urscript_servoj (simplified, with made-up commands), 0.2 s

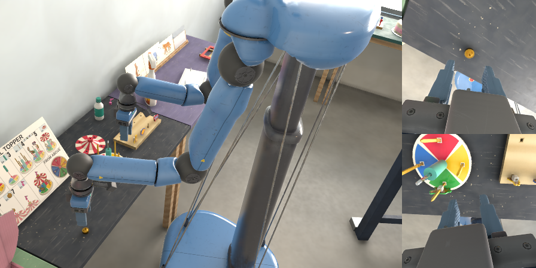R joints -18 3 103 3 -104 26, 432 -87 133, 1 6 -100, -11 -99 -6, 34. L joints 12 8 89 2 -96 -6, 482 291 92, 2 -3 -100, 9 -100 3, 46. Torso joints 721. Base. Camera 162 1113 1141, -1 -78 -62, -99 -8 12
right: servoj([-0.3198, 0.0472, 1.7980, 0.0540, -1.8214, 0.4452])
right: rq_move(162)
left: servoj([0.2009, 0.1353, 1.5618, 0.0295, -1.6822, -0.1113])
left: rq_move(131)
set_torso([0.721])
set_base([0.000, 0.000, 0.0000])

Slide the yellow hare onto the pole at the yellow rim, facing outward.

right: servoj([-0.3169, 0.0513, 1.7900, 0.0214, -1.8440, 0.5871])
